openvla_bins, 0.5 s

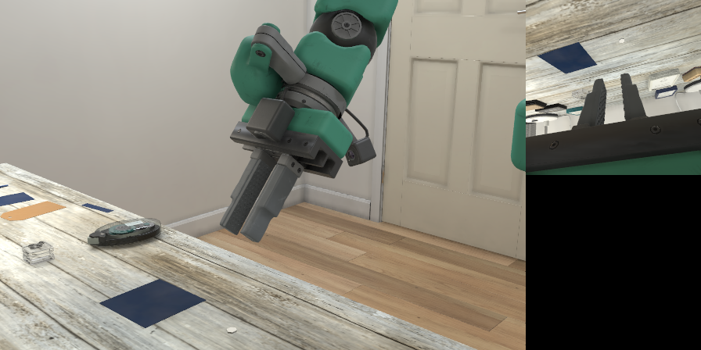R -18 46 595, -46 86 -23, 68 18 -71, 20. Camera 292, 0 -96 -26

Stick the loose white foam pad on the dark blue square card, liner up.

126 168 115 125 127 132 47
